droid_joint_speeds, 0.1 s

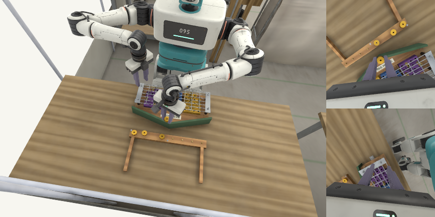R joints 99 48 -85 129 -78 95 23, 330 -167 144, 0 0 -100, -85 53 0, 46. L joints 107 9 -106 75 109 -81 43, 505 13 127, 1 0 -100, -34 -94 0, 25. Torso joints 332. Base. Camera 882 58 878, -49 -9 -87, -24 97 4

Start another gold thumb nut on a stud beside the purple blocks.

[-0.03, -0.15, 0.00, -0.29, -0.06, 0.03, -0.48, 0.64, 0.43, 0.73, -0.12, 1.17, 0.20, 0.14, 1.69, 1.00, -0.003, 0.000, 0.000, 0.00]
